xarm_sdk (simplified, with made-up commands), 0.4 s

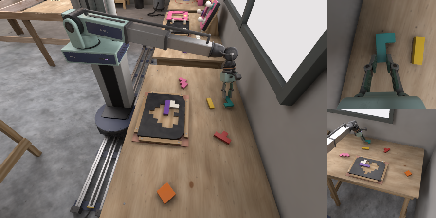R 281 895 37, 43 13 -89, 29 -96 0, 24. Camera 977 604 642, -67 -8 -74, -11 99 0
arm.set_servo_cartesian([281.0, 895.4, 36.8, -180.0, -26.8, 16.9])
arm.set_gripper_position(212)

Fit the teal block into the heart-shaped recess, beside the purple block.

arm.set_servo_cartesian([312.8, 848.7, 81.0, -180.0, -26.7, 42.7])
arm.set_gripper_position(115)
